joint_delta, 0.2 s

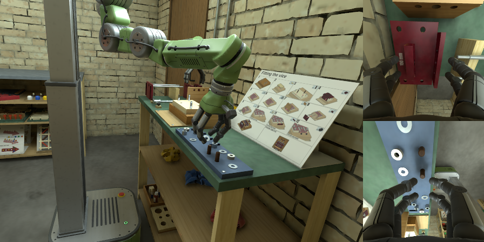R joints 59 8 66 19 137 136 -110, 339 -566 920, -1 25 -97, -100 -2 0, 23, tips 18 -20 146, 18 20 147, -18 20 147, -18 -20 147. L joints 10 37 33 33 47 -129 38, 651 298 978, 0 0 -100, -100 -3 0, 102, tips 18 59 147, 18 -59 147, -18 -59 147, -18 58 146. Torso joints 769. Base. Camera 30 -1132 1153, 34 89 -29, 94 -34 8

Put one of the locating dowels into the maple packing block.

R502509483500510493502501t500500500i500500500m500500500 L500500500500500500500499t500500500i500501499m500501499r500501500 B500500500
